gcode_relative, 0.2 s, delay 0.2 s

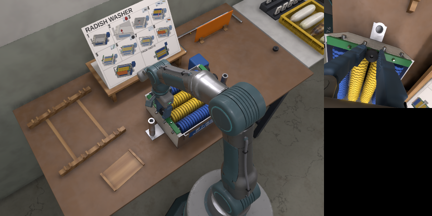R 473 75 147, -1 0 -100, 99 17 -1, 30. Base. Camera -78 342 1172, 46 -23 -86, -44 -90 0

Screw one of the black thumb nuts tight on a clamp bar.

G91 G1 X0.0 Y0.0 Z0.0 A0.0 B0.0 C0.0 S42.1
